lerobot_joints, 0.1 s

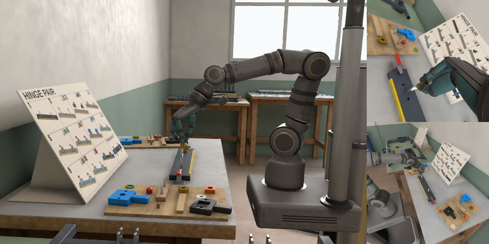R joints 22 -20 34 122 34 40 -36, 406 154 108, 4 2 -100, 86 50 4, 5, tips 13 27 104, 20 43 106, 5 46 105. Torso joints 402. Base. Camera 336 1143 327, 7 -98 -17, -100 -7 2
{"j1.pos": 22.2, "j2.pos": -20.1, "j3.pos": 33.8, "j4.pos": 122.2, "j5.pos": 34.2, "j6.pos": 40.2, "j7.pos": -36.2, "grip.pos": 6, "thumb_x.pos": 12.8, "thumb_y.pos": 27.1, "thumb_z.pos": 104.4, "index_x.pos": 19.6, "index_y.pos": 42.9, "index_z.pos": 105.7, "middle_x.pos": 5.0, "middle_y.pos": 45.6, "middle_z.pos": 104.7, "t1.pos": 402.2, "forward.pos": 0.0, "left.pos": 0.0, "turn_left.pos": 0.0}

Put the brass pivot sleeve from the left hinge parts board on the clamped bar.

{"j1.pos": 22.0, "j2.pos": -20.2, "j3.pos": 33.4, "j4.pos": 122.9, "j5.pos": 34.4, "j6.pos": 39.9, "j7.pos": -36.7, "grip.pos": 0, "thumb_x.pos": 14.9, "thumb_y.pos": 36.6, "thumb_z.pos": 101.9, "index_x.pos": 19.3, "index_y.pos": 41.3, "index_z.pos": 104.2, "middle_x.pos": 4.9, "middle_y.pos": 43.5, "middle_z.pos": 103.6, "t1.pos": 402.2, "forward.pos": 0.0, "left.pos": 0.0, "turn_left.pos": 0.0}
